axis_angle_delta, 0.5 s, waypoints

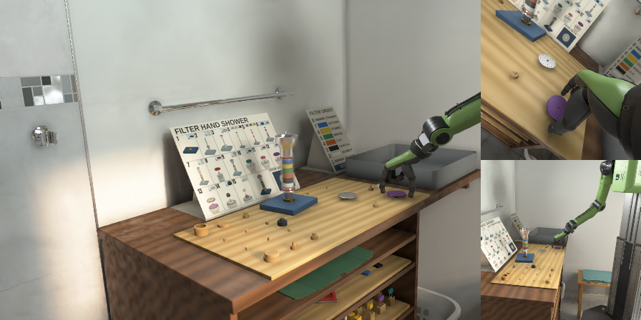R 316 -407 29, 2 -1 -100, 89 -46 3, 48, tips 15 3 124, 15 90 126, 7 43 74, -10 40 66. Base. Camera 471 937 427, 24 -95 -21, -97 -23 -6

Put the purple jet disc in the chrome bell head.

position: 0.0 0.0 -0.2; rotation: -0.68 -0.41 0.61 0.3; gripper: 4.1; thumb: 0.0 0.6 0.0; index: 0.0 -0.3 0.0; middle: 0.0 0.1 0.0; ring: 0.0 0.0 -0.1
base: 0.0 0.0 0.0
